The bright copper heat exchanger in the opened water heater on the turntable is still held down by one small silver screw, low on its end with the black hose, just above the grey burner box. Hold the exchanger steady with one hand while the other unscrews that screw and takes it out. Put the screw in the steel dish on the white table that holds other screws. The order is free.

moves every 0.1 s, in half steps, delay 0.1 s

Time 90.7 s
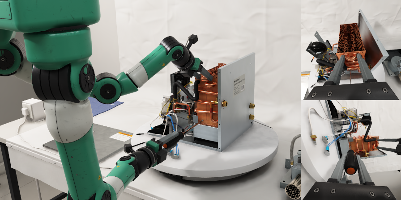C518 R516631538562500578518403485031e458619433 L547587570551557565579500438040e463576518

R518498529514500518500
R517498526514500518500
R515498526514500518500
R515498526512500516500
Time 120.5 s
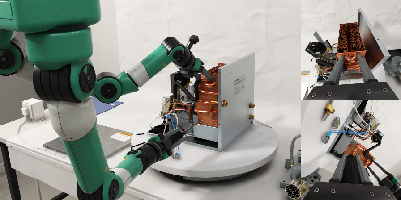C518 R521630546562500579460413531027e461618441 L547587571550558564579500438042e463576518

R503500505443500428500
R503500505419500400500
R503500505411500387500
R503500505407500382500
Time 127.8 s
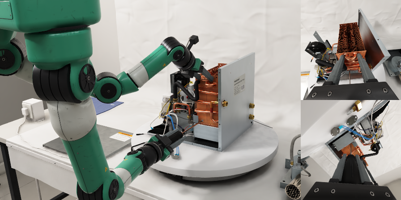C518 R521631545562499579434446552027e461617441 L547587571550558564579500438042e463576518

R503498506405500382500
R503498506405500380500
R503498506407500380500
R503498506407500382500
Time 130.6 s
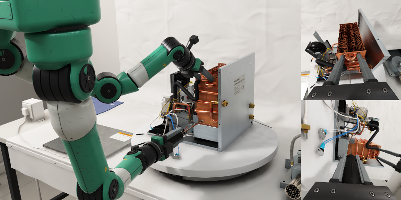C518 R521630545563500578494400504027e461617442 L547587571550558564579500438042e463575518

hold
R500500500
R497500494503498506500
R497500494527498536500
R497500494555500570500
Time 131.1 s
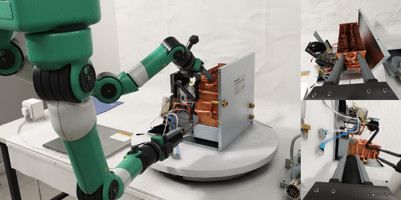C518 R521630545562500578496400503027e461618441 L547587571550558564579500438042e463576518

R498500498579500600500 L501500504
R500500502590500611500
R500502502591500615500
R500502502593500616500
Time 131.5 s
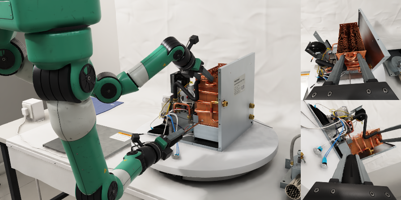C518 R520631544562500579545418464027e461618440 L547587571550558564579500438042e463575518

R500500502593500618500
R498500502593500618500
R498498502591500617500
R498500502591500617500
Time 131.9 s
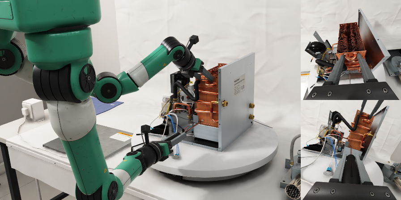C518 R520631544562500579578488439027e461618440 L547587571550558564579500438042e463575518

R499498504591500617500
R499500504593500618500
R499498504593500618500
R500498502593500618500
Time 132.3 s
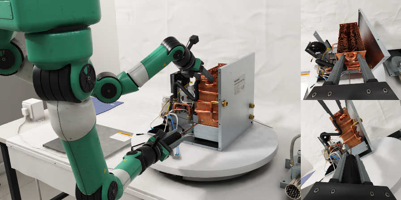C518 R520631545562500579565557449027e461618440 L547587571550558564579500438042e463575518

R500498502591500617500
R502498500591500617500
R502498500591500617500
R502498500593502618500
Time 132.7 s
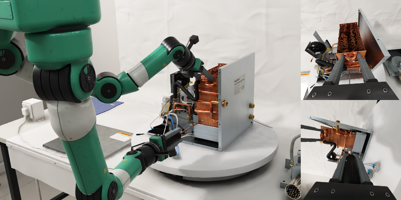C518 R520630545561500579502600498027e461618440 L547587571550558564579500438042e463575518

R502498500593502618500
R502498502591500617500
R502498500591500617500
R502498500591500617500
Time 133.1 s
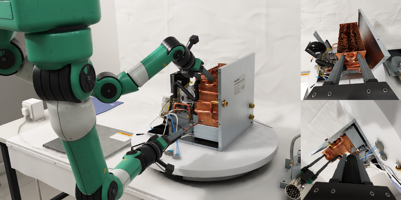C518 R520630545562500579443569545027e461618440 L547587571550558564579500438042e463575518

R502500500593500618500
R502500500593500616500
R502500500593500616500
R502500500591500617500
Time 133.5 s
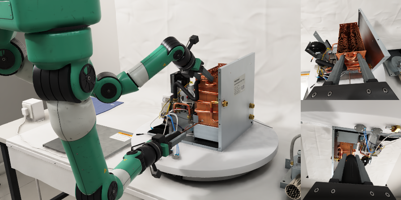C518 R520630544562500579422493562027e461618440 L547587571550558564579500438042e463575518

R502502500591500617500
R502502500588500611500
R503502505564500581500
R507500507536500545500
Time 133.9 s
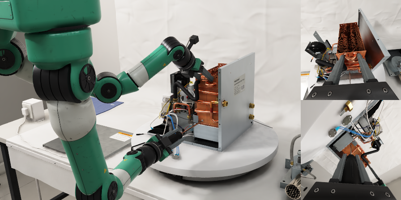C518 R520630544562500578445429544027e461618440 L547587571550558564579500438042e463575518

R507498509
R507498509498500498500
R503500506473500464500
R501500506443500428500
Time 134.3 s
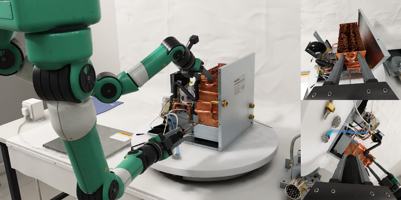C518 R521630545562500578459414532027e461618441 L547587571550558564579500438042e463575518

R501498506421500398500
R501498506411500387500
R501498506407500384500
R501498506407500382500
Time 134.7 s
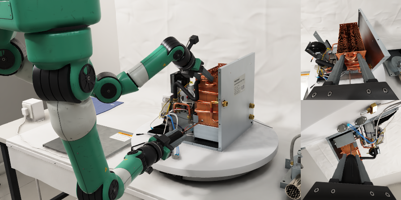C518 R521630545562500578427465558027e461618441 L547587571550558564579500438042e463575518

R501498506405500382500
R501500506405500380500
R501500506405500382500
R501500506407498382500
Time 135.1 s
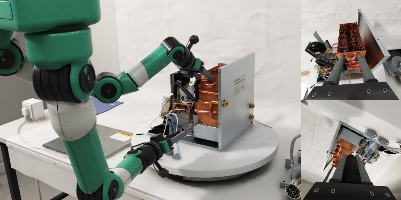C518 R521630545562500578427536558027e461618441 L547587571550558564579500438042e463575519

R501500506407498382500
R501500506407498382500
R501500506405498380500
R501500506405498380500
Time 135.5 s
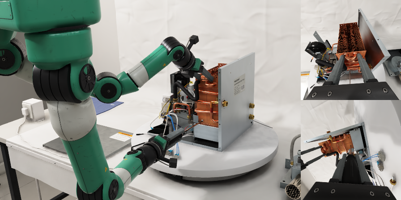C518 R521630545562500578479596517027e461618441 L547587571550558564579500438042e463575519

R501500506405498380500
R503500506407498382500
R503500506407498382500
R503500505407498382500
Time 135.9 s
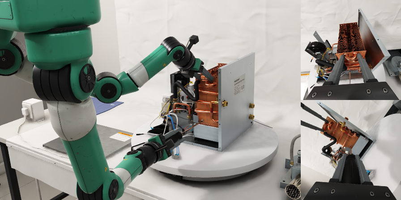C518 R521631545562500578542584467027e461617441 L547587571550558564579500438042e463575519

R503500505405498382500
R503500505405498382500
R503500505405498382500
R503500505407498382500
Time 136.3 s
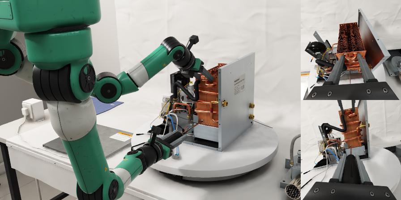C518 R521631545562500578577517439027e461618441 L547587571550558564579500438042e463575519

R503498505407498382500
R503498505405498380500
R503498506405498380500
R503498506405498380500
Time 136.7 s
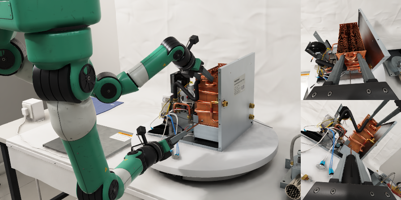C518 R521631545562500578562439451027e461618441 L547587571550558564579500438042e463575519

R503498506407498382500
R503496506410498389500
R503498506434498418500
hold
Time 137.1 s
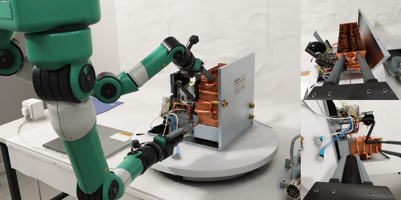C518 R521630545562500578507400494027e461618441 L547587571550558564579500438042e463575519

hold
R501500506495500495500
hold
hold
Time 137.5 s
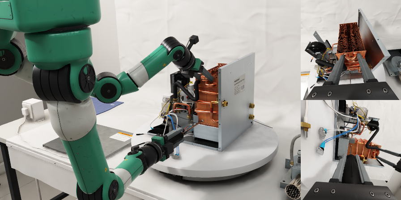C518 R521630545562500578495400504027e461618441 L547587571550558564579500438042e463575519

hold
R503500506
R499500504
R496500497
R493500495516498518500
R495502493543498554500
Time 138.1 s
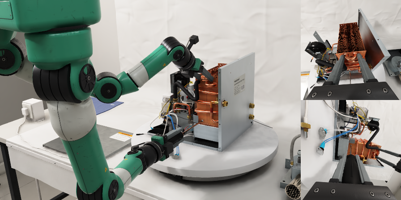C518 R521630545562500578495400504027e461618441 L547587571550558564579500438042e463575518

R496500497569500586500
R500500502584500608500
R500500502589500615500
R500500502591500615500
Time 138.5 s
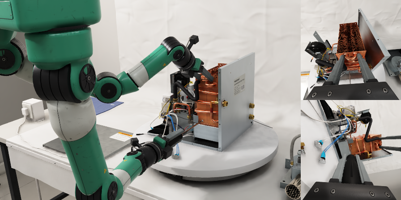C518 R520631544562500579531408476027e461618440 L547587571550558564579500438042e463575518

R500500502593500616500
R500500502593500616500
R497500504593500618500
R498500502591500617500
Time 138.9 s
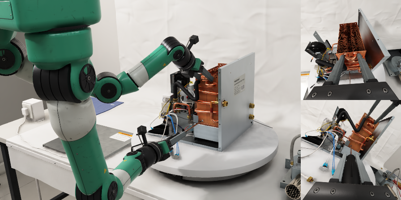C518 R520631544562500579574467442027e461618440 L547587571550558564579500438042e463575518

R498500502591500617500
R500500502591500617500
R500498502593500618500
R500498502593500618500
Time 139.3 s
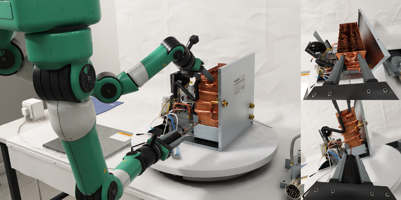C518 R520631544562500579569548446027e461618440 L547587571550558564579500438042e463575518

R500498502593500618500
R500498502591500617500
R502498502591500617500
R502498502591500617500
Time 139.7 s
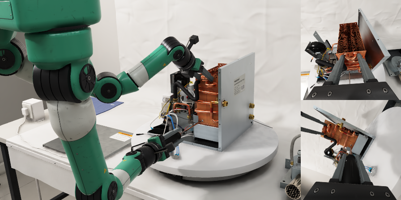C518 R520630544561500579519597486027e461618440 L547587571550558564579500438042e463575518

R502498500591500617500
R502498500591500617500
R502498500593500618500
R502500500593500618500
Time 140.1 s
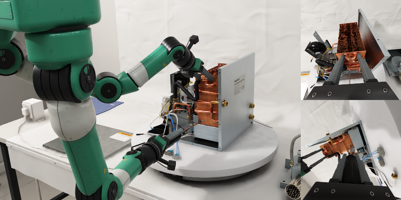C518 R520630544561500579456583534027e461618440 L547587571550558564579500438042e463575518

R502500500593500618500
R502500500591500617500
R502500500591500617500
R502500500591500617500
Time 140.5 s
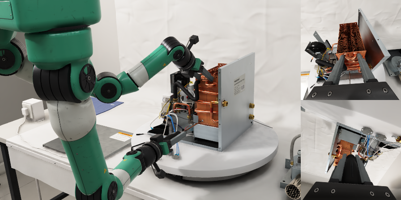C518 R520630544562500579422514561027e461618440 L547587571550558564579500438042e463575518

R502500500593500618500
R502500500593500618500
R504500503578500597500
R505500507550500563500
